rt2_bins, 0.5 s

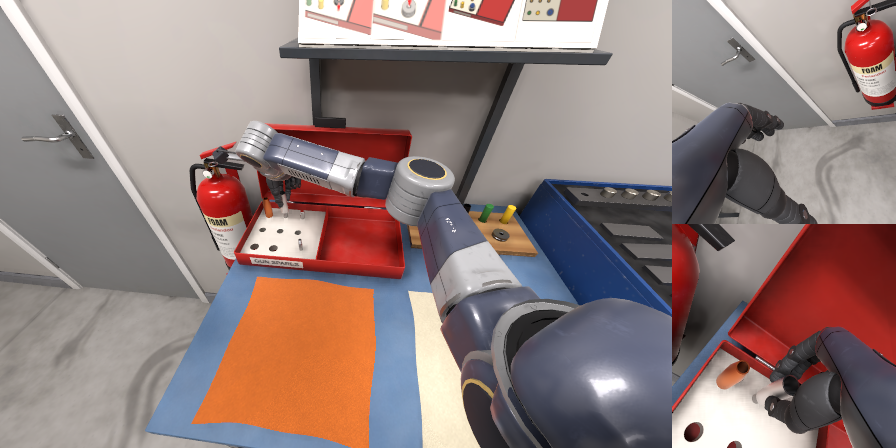R 680 -125 938, -1 0 -100, 86 -51 -1, 13, tips 18 31 124, 24 59 126, 6 59 125, -10 43 56, -22 42 51. L 495 321 1177, 0 0 -100, -100 0 0, 96, tips 15 12 123, 21 -106 124, 4 -106 125, -13 -107 122, -28 -104 102. Base. Head -24 42. Camera 111 -33 1350, 68 -30 -67, -41 -91 0

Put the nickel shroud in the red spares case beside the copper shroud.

0 128 128 119 128 128 128 254 126 128 128 128 128 128 128 128 128 128 128 128 128 128 128 128 128 128 128 128 128 0 128 128 128 128 128 128 128 128 128 128 128 128 128 128 128 128 128 128 128 128
